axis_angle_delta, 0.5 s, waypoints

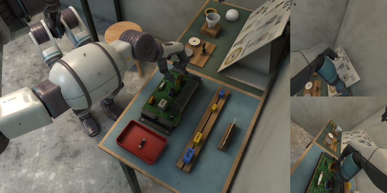R 554 214 94, 30 15 -94, -20 98 9, 24, tips 21 27 153, 22 89 155, 9 54 93. L 560 393 370, 71 28 -65, 37 -93 0, 119, tips 21 13 152, 30 -130 154, 6 -130 154. Base. Camera 973 -188 784, -49 29 -82, 59 80 -6

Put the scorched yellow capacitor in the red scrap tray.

right position: 0.4 0.9 -0.1; rotation: -0.23 -0.08 0.97 8.2; gripper: 2.5; thumb: 0.0 0.0 0.0; index: 0.0 0.0 0.0; middle: 0.0 0.0 0.0
base: 0.0 0.0 0.0
